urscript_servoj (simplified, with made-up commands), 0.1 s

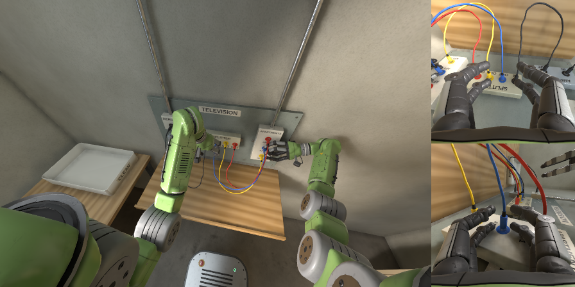R joints 22 31 23 42 126 -144 -39, 599 -174 255, 3 93 -37, -6 37 93, 24, tips 18 -20 147, 18 20 146, -18 20 146, -18 -24 147. L joints -9 -24 87 71 126 147 42, 508 107 327, 36 -14 -92, 4 99 -13, 45, tips 19 30 146, 18 -30 146, -18 -30 146, -18 31 147. Torso joints 833. Base. Head 9 48. Camera 110 12 828, 66 11 -74, 16 -99 0
right: servoj([0.3904, 0.5370, 0.4033, 0.7283, 2.1974, -2.5152, -0.6880])
right: rq_move(206)
right: set_thumb([0.018, -0.020, 0.147])
right: set_index([0.018, 0.020, 0.146])
right: set_middle([-0.018, 0.020, 0.146])
right: set_ring([-0.018, -0.024, 0.147])
left: servoj([-0.1600, -0.4201, 1.5215, 1.2454, 2.1993, 2.5605, 0.7291])
left: rq_move(164)
left: set_thumb([0.019, 0.030, 0.146])
left: set_index([0.018, -0.030, 0.146])
left: set_middle([-0.018, -0.030, 0.146])
left: set_ring([-0.018, 0.031, 0.147])
set_torso([0.833])
set_base([0.000, 0.000, 0.0000])
set_head([0.1588, 0.8390])

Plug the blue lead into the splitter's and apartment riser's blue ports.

right: servoj([0.4469, 0.3811, 0.4960, 0.8829, 2.2025, -2.4785, -0.6518])
right: rq_move(187)
right: set_thumb([0.018, -0.027, 0.147])
right: set_index([0.018, 0.027, 0.146])
right: set_middle([-0.018, 0.026, 0.146])
right: set_ring([-0.018, -0.030, 0.147])
left: servoj([-0.1656, -0.4141, 1.4964, 1.2755, 2.1698, 2.5886, 0.7097])
left: set_index([0.018, -0.031, 0.146])
left: set_ring([-0.018, 0.030, 0.147])
set_torso([0.834])
set_base([0.000, 0.000, -0.0002])
set_head([0.1606, 0.8368])
